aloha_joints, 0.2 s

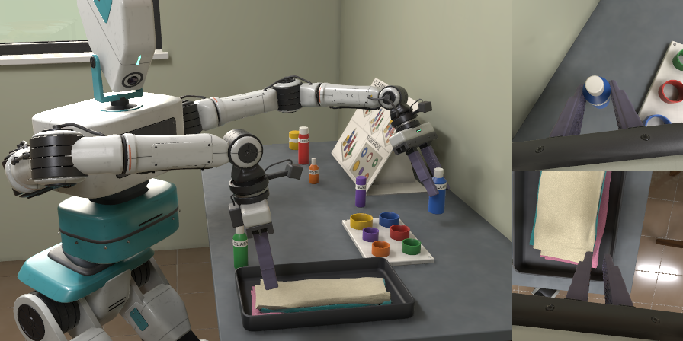R joints 113 29 -108 86 -72 76 15, 540 -117 91, 14 11 -98, 62 -78 0, 18. L joints 103 60 -101 60 -74 59 -18, 661 486 99, 56 -14 -82, -26 -97 -1, 39. Torso joints 214. Base. Camera 1102 -1002 654, -52 79 -32, 84 55 -2
[1.797, 1.047, -1.771, 1.043, -1.297, 1.037, -0.322, 0.30, 1.973, 0.506, -1.880, 1.505, -1.259, 1.324, 0.265, 0.14, 0.214, 0.000, 0.000, 0.000]

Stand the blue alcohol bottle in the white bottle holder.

[1.852, 1.174, -1.767, 1.291, -1.306, 1.071, -0.313, 0.27, 1.974, 0.506, -1.880, 1.505, -1.259, 1.324, 0.266, 0.14, 0.213, 0.000, 0.000, 0.000]
